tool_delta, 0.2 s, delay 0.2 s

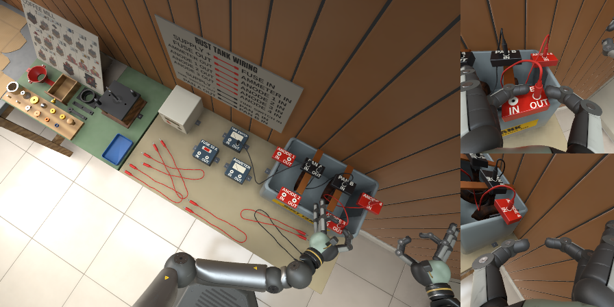R 560 888 -15, 1 42 91, 76 -59 27, 23, tips 0 -21 129, 23 103 129, 0 19 130, -23 102 129. L 365 947 16, 73 30 61, 65 -5 -75, 23, tips 0 21 129, 23 -99 133, 0 -19 131, -23 -99 132. Base. Camera 1969, -1 96 27, 100 1 0

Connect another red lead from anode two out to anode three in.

R501500500499500496501t500499500i500501500m500500500r500500500 L500500494500500500499t500500500i500498498m500500500r500497497 B500500500
